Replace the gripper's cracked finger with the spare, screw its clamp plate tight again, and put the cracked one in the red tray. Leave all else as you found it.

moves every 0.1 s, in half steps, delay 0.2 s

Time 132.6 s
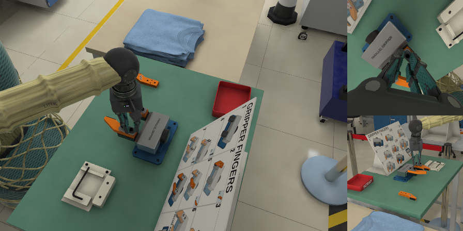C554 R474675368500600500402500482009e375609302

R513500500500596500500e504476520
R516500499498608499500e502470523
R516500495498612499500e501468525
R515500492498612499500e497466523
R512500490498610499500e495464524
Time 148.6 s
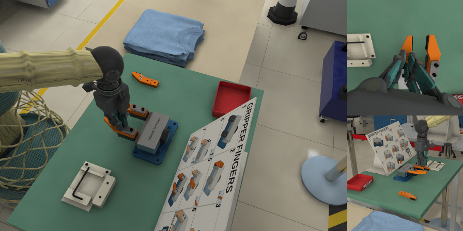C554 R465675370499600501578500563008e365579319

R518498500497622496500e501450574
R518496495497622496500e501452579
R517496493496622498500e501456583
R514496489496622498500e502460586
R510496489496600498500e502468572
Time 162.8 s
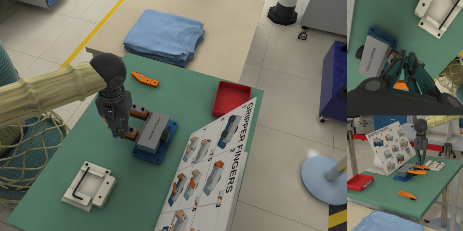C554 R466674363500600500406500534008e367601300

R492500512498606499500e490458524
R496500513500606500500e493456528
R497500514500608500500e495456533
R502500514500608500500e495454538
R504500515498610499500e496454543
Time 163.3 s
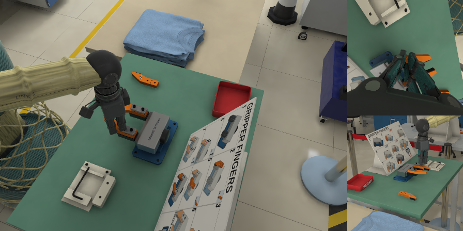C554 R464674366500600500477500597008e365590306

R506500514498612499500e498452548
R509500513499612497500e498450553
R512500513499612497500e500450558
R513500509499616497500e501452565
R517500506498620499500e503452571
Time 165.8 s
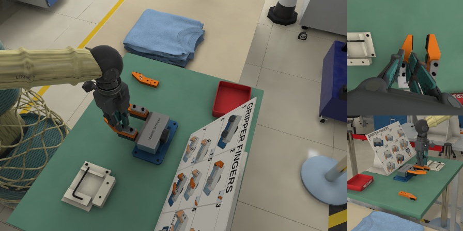C554 R465674369501600500544500590016e364582314

R500500487502392501500e504548457
R502500487500392500500e504546462
R504500488500394500500e507546468
R507500490500394500500e509544473
R509500491500396500500e511540479
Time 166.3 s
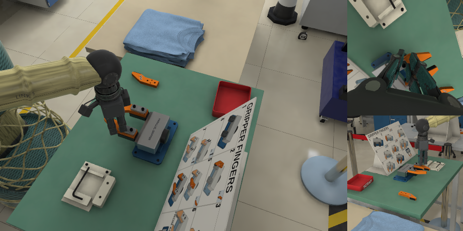C554 R465674365500600500448500585016e365595303

R510500494500396500500e512540481
R513500497500396500500e515538487
R514500498499398502500e516536490
R512500499500418500500e513528493
R506502501500444500500e507518495
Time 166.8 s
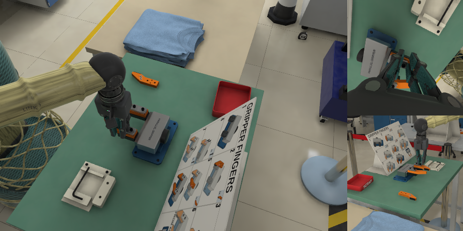C554 R468674363500600500400500505016e369605298

R502500501500472500500
hold
R499500502500498500500
hold
R500500500500502500484
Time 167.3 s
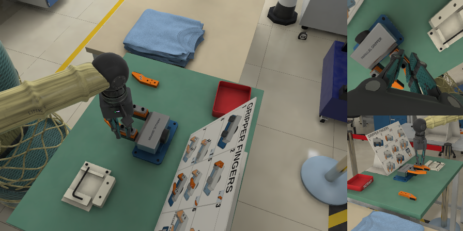C554 R469674363500600500402500478016e370607298

R500500500500514500500
R497500501500530500500
R493500501500558500500e490484502
R490500502500586500500
R489500504500602500500e487466512
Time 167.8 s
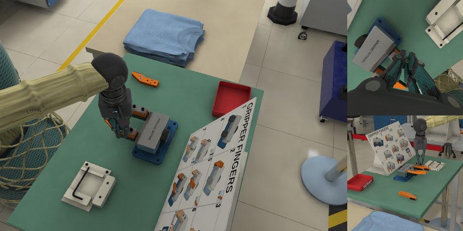C554 R468674363500600500400500502008e368605298

R490500506500606500500e489464517
R491500509500604500500e489460521
R493500510498604499500e492458525
R496500513497606501500e495458529
R498500513500606500500e496456534
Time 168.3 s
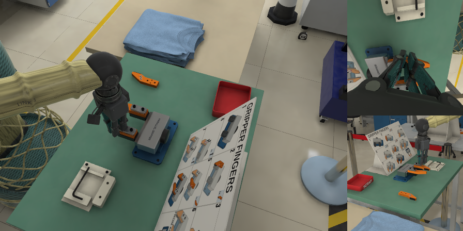C554 R464674365500600500444500583008e365595303

R502500514500608500500e496454538
R504500513500610500500e498452544
R506500514498610499500e498452548
R510502512498610499500e500452554
R513502511498612499500e502452559
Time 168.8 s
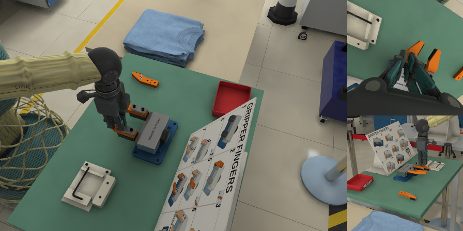C554 R464674369499600500541500591008e365583313

R513502509498614499500e502452564
R517502506498618499500e501452570
R516502504496620498500e503454575
R518502500496620498500e503456580
R516502495498620499500e504458582
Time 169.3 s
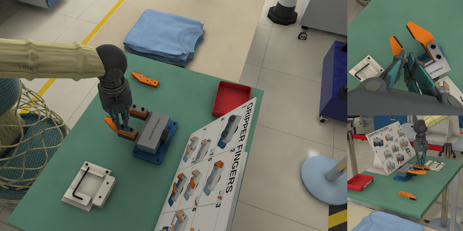C554 R467674371499600501600501507008e366571330

R515502492498620499500e503462584
R511502492496604498500e502468577
R505500494496572498500e502476564
R502500496496534498510e502484546
R500500500497496501508
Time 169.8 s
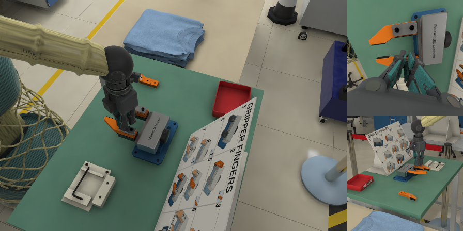C554 R471675370500600501563501422008e366562349

R496500504499454502500
R490502506500414500500
R487500507500388500500e494528423
R486498506500380500500e494536412
R485502499502382501500e495540415
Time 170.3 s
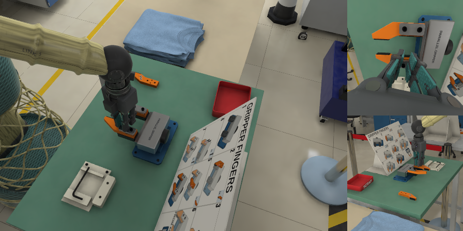C554 R469674371500600500593500463016e366565342

R486500497502380501500e495544420
R485498495500380500500e497548425
R487500494499384502500e499548430
R491500491501386503500e501548436
R493502487502388501500e500548442
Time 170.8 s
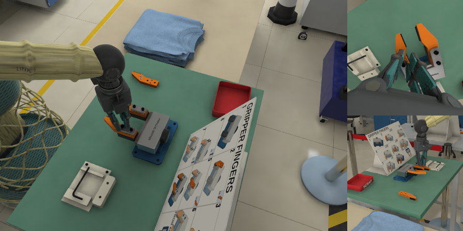C554 R465674370500600500575500567016e364577321

R494502486502390501500e500548446
R496500487500390500500e503550453
R502500487500392500500e505548458
R504500488500392500500e507548463
R506500487500394500500e509546469
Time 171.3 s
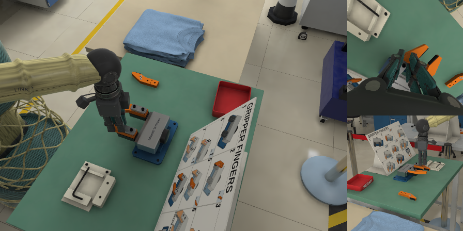C554 R464675366500600500481500598016e365590307

R507500490499396502500e511544474
R511500492499396502500e512542479
R512500495502396501500e512540481
R513500497502396501500e512538484
R512500499500400500500e514534489
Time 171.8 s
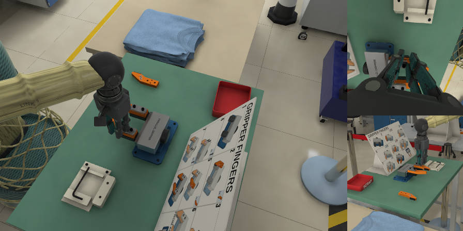C554 R467674363500600500408500538016e367601300

R511502501500422500500e510526494
R506502501500454500484e506516496
R502498501500492500500
R496498500500528500500
R493498501498564499500e489478504
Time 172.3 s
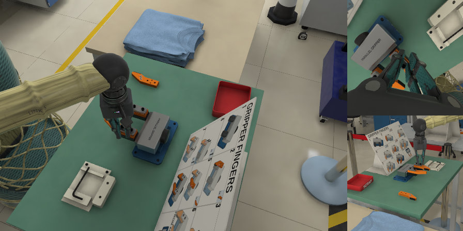C554 R468675363499600500401499484008e369607298

R489498504498592499500
R488500505500602500500e487462513
R489500508500606500500e488464516
R491500509498608499500e489460521
R494500513498606499500e491458527
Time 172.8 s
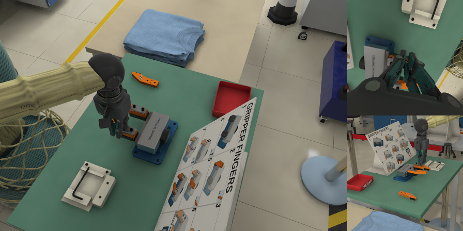C554 R465675364500600500419500558008e366599301

R496500513500606500500e494456530
R500500513500610500500e494454535
R502500514500610500500e496452540
R504500513499612497500e497452546
R509500513499612497500e499452551
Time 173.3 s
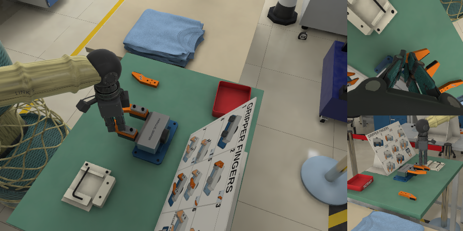C554 R464675367499600500504500600008e365587309

R512500513498612499500e501452556
R513500511498614499500e501452561
R516500508499618497500e502450568
R518500504499620497500e502452572
R517500502496620498500e504454578
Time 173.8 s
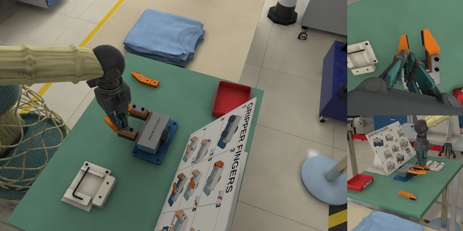C554 R466675371499600501589500546008e365574324

R517500497496622498500e504456582
R516500495496620498500e505458585
R515500492496620498500e504462587
R511500492496602498500e502470577
R505500494496568498500e502478564
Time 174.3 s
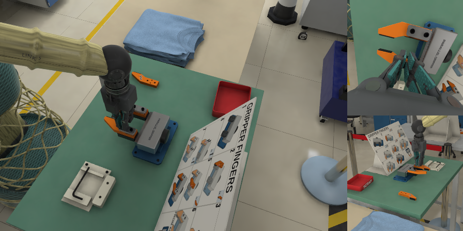C554 R470675370500600501580501440008e367564345

R502500496498534499500e500484549
R499500497498514499500
hold
hold
R497500501499484502510
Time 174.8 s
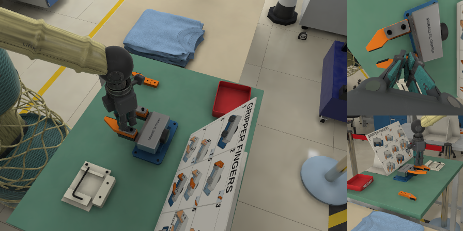C554 R471675369501600500556500417008e366561355

R496500503499462502508
R493500505502426501500e497516443
R488500505502396501500e495526420
R485500504501382503500e495534411
R484500501501380503500e494540412
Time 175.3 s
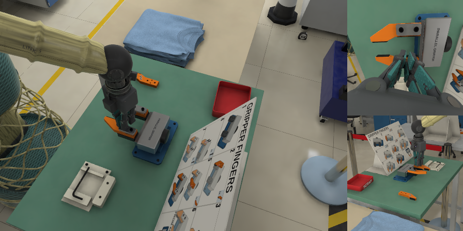C554 R470675371500600500589500455008e366564345

R485502499502380501500e496544413
R487500496502382501500e495546420
R487498494502382501500e497548425
R488500492501384503500e498550432
R489500490499388502500e500550437
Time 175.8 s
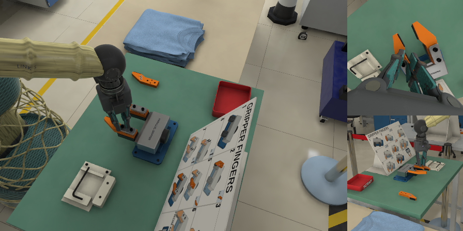C554 R466674370500600500580500560016e364575323

R493500487500390500500e501548445
R497500487502392501500e503548450
R500500487502390501500e504548455
R502502487500392500500e506548461
R504500488500394500500e508546466
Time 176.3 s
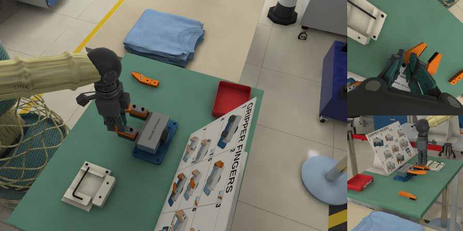C554 R464674366500600500489500599016e364588308

R507500490500394500500e510544471
R509500491500396500500e512542477
R511500492499396502500e512542479
R512500495500396500500e514540485
R514502498502396501500e515538487
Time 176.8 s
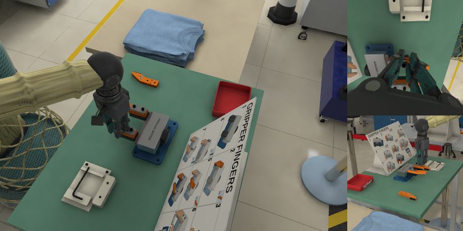C554 R466674363500600500411500546016e367600300

R512500499500414500500e513530491
R508500502500438500484e509520496
R501500503500476500500e503506499
R497498501500512500500
R493498501500550500500e492482503
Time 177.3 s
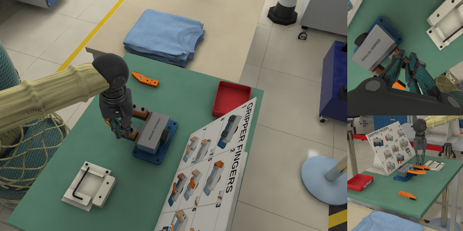C554 R468675363500600500402500482009e369606298

R490498502498582499500
R488498505498600499500e487464513
R490498506500604500500e487466513
R491498509500606500500e488462519
R493498510500606500500e490458524
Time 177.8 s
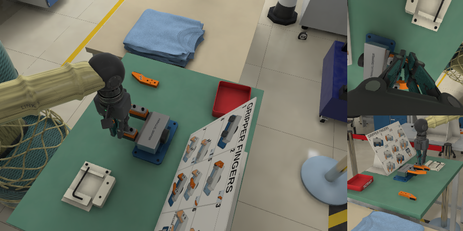C554 R466675364500600500415500552009e366599301

R496498513498604499500e493458528
R498498513498604499500e495456533
R500498513501608498500e494452539
R504498515501612498500e496452545
R506498514498610499500e500452549
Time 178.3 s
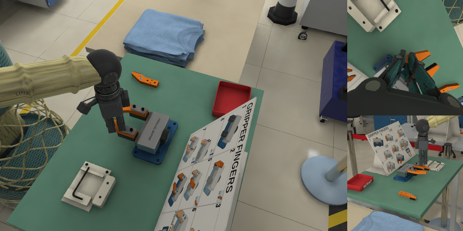C554 R464675367500600500496500600009e364587309

R509498513498610499500e500452554
R513498511499612497500e499450560
R513498509499616497500e501452565
R517498506498618499500e502452572
R516500504496618498500e504452578
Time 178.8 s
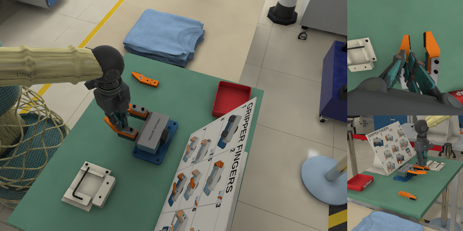C554 R466675371499600501585500553009e365575323

R518500500496620498500e504454582
R517498497496620498500e505458585
R514498494496620498500e504462587
R512498490496610498500e504468582
R508498493498578499500
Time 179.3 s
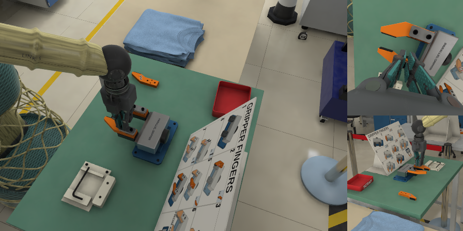C554 R470675371500600501585501447009e366564344

R504498496498546499500
R501498498498522499500
hold
hold
R500500500500500500510
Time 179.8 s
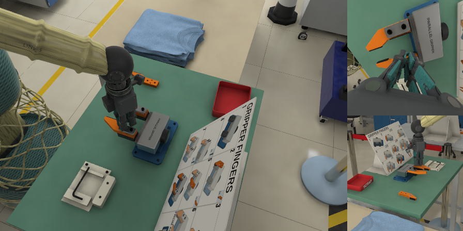C554 R471675369500600500556500417008e367561354

R500500500500500500508
hold
R500500500
R500494500
R500478500
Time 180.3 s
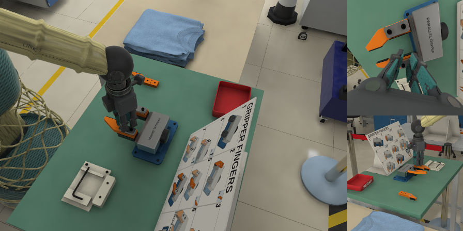C554 R471675369500600500556500417018e367561354

R498462499500496500497
R493450496499484497500e475488483
R487454489497466496500e468490466
R478480478496436494500e464496442
R470504470493412492500e461504422
